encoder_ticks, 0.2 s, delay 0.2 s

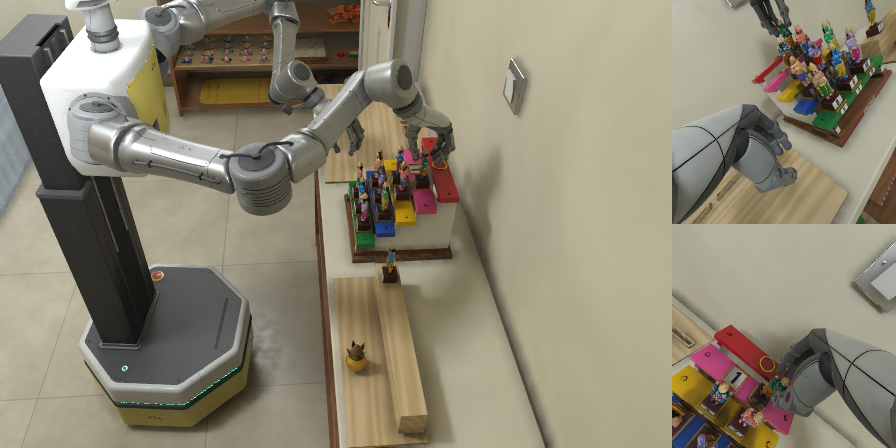R joints 84 45 -66 90 65 -73 52, 780 -102 256, -1 0 -100, 98 22 -2, 27, tips 15 29 134, 25 72 135, 6 72 136, -11 71 131. L joints 76 64 -99 132 15 -59 97, 590 124 101, 20 -7 -98, -93 31 -21, 27, tips 15 -29 134, 25 -72 135, 6 -73 135, -11 -73 131. Torso joints 669. Base. Camera 605 -1189 1045, -2 73 -68, 100 4 1
3003,2557,1301,3069,2782,1220,2639,27,15,29,134,25,72,135,6,72,136,-11,71,131,2917,2772,917,3549,2214,1380,3154,27,15,-29,134,25,-72,135,6,-73,135,-11,-73,131,669,0,0,2048

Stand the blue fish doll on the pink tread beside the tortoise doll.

3024,2619,1325,3100,2832,1191,2615,28,15,28,134,25,73,135,6,72,136,-11,73,131,2918,2771,917,3550,2215,1379,3154,27,15,-28,134,25,-72,136,6,-72,136,-11,-73,131,669,0,0,2048
